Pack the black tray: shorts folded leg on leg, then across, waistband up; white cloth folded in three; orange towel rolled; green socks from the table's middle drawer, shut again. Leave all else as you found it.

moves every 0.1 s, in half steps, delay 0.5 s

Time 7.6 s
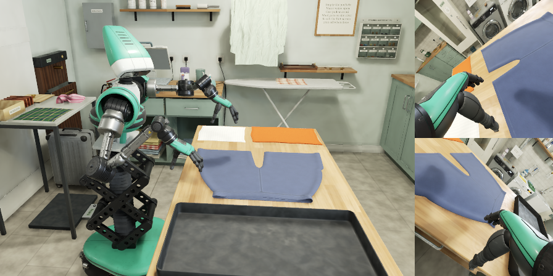C522 R479664569500600499600500500096t515488623i521606624m504606625r487607622l472604602e390669571 L523645659500600500400500499096t515512623i521394624m504394625r487393622l472396602e471621736

hold
E509499
E532496
E565492
E600488
E627485
E643483
E645483
E633485
E608488
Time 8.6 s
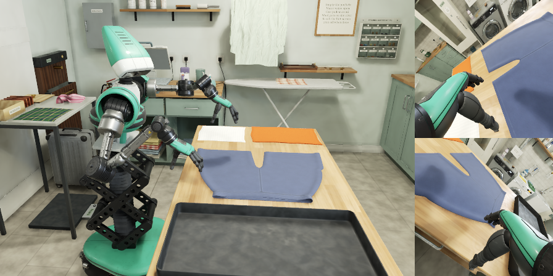C522 R479664569500600499600500500096t515488623i521606624m504606625r487607622l472604602e390669571 L523645659500600500400500499096t515512623i521394624m504394625r487393622l472396602e471621736

E572492
hold
hold
hold
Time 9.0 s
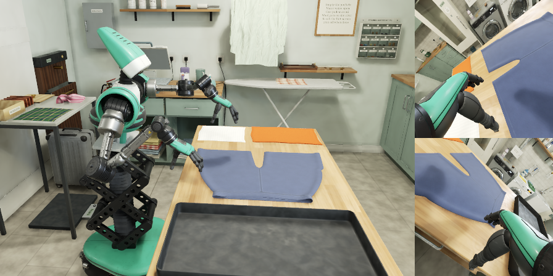C522 R479664569500600499600500500096t515488623i521606624m504606625r487607622l472604602e390669571 L523645659500600500400500499096t515512623i521394624m504394625r487393622l472396602e471621736

hold
hold
hold
hold
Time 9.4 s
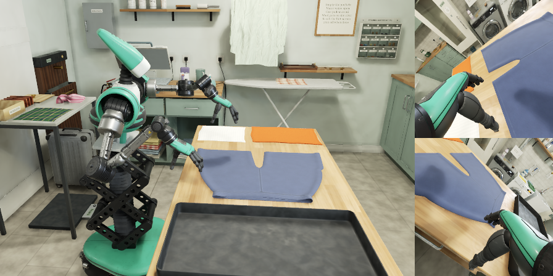C522 R479664569500600499600500500096t515488623i521606624m504606625r487607622l472604602e390669571 L523645659500600500400500499096t515512623i521394624m504394625r487393622l472396602e471621736

E487501
E463505
E435509
E421511
E431510
hold
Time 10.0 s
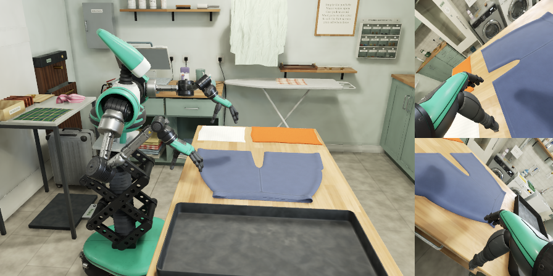C522 R479664569500600499600500500096t515488623i521606624m504606625r487607622l472604602e390669571 L523645659500600500400500499096t515512623i521394624m504394625r487393622l472396602e471621736

hold
hold
hold
hold
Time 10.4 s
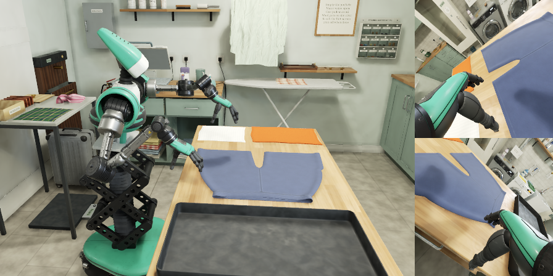C522 R479664569500600499600500500096t515488623i521606624m504606625r487607622l472604602e390669571 L523645659500600500400500499096t515512623i521394624m504394625r487393622l472396602e471621736

hold
hold
R500500502 L500500502
R500500504 L500500504 B500499500
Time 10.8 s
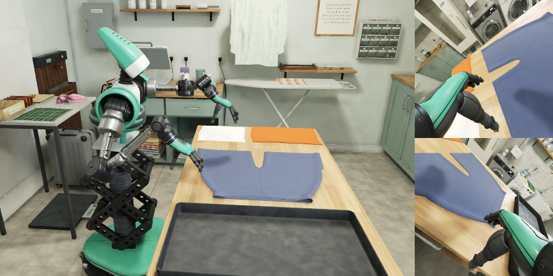C522 R479664569500600499600500500096t515488623i521606624m504606625r487607622l472604602e390669571 L523645659500600500400500499096t515512623i521394624m504394625r487393622l472396602e471621736

R500498508 L500500508 B500497499
R502498512 L500498512 B500495499
R502500514 L500498516 B500493499
R504500518 L500500518 B500491499
R504500522500498500500 L500500524500498500500 B500490498
R504498526 L502500526 B499489497
R504500530 L502498530 B499487497
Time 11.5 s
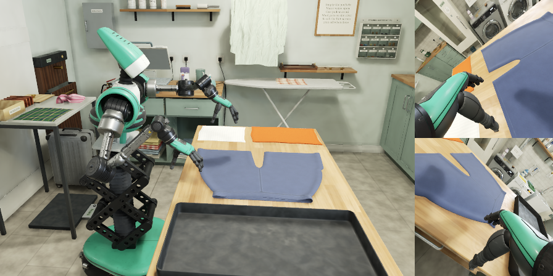C522 R478664569500600499600500500096t515488623i521606624m504606625r487607622l472604602e390669570 L523645659500600500400500499096t515512623i521394624m504394625r487393622l472396602e471621736

R502498532 L500498534 B500486497
R504500532 L500498534 B500485497
R506500536500498500500 L502500538500498500500 B500484497
R506500538 L502500540 B499483497
